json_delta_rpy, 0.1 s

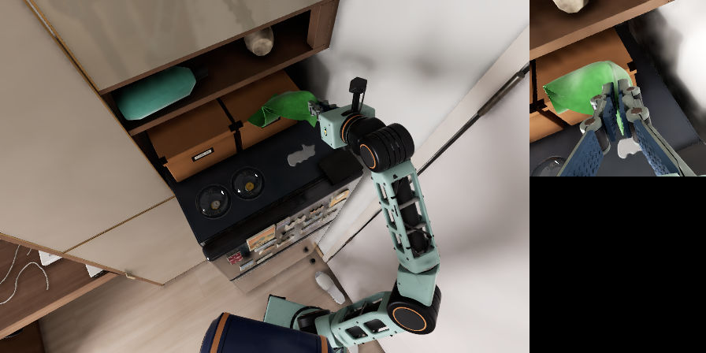R 517 156 1601, 68 46 -57, 56 -83 1, 5. Camera 28 151 2189, 41 12 -90, 26 -97 -1

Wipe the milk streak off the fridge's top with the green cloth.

{"arm": {"position": {"x": 1.4, "y": -12.8, "z": -16.4}, "rotation": {"roll": -0.1, "pitch": 0.5, "yaw": -0.2}, "grip": 0.00}}
